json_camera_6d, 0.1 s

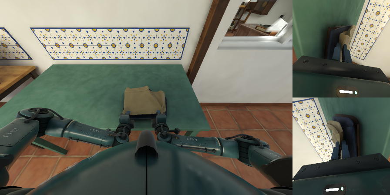R 74 96 613, -1 -43 90, -1 90 43, 6. L -110 100 611, 0 -42 91, 1 -91 -42, 8. Base. Head 0 48. Camera 1381, 0 -67 -74
{"right": {"position": [0.074, 0.096, 0.613], "rotation": [1.000, 0.008, 0.014, -0.013, 0.903, 0.430], "gripper": 0.006}, "left": {"position": [-0.110, 0.100, 0.611], "rotation": [-1.000, -0.007, -0.005, 0.008, -0.908, -0.419], "gripper": 0.008}, "base": [0.000, 0.000, 0.000], "head": [0.002, 0.838]}

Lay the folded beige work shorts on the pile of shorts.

{"right": {"position": [0.074, 0.099, 0.611], "rotation": [1.000, 0.021, 0.003, -0.020, 0.899, 0.438], "gripper": 0.005}, "left": {"position": [-0.110, 0.102, 0.610], "rotation": [-1.000, -0.013, 0.001, 0.011, -0.904, -0.427], "gripper": 0.006}, "base": [0.000, 0.000, 0.000], "head": [0.002, 0.838]}
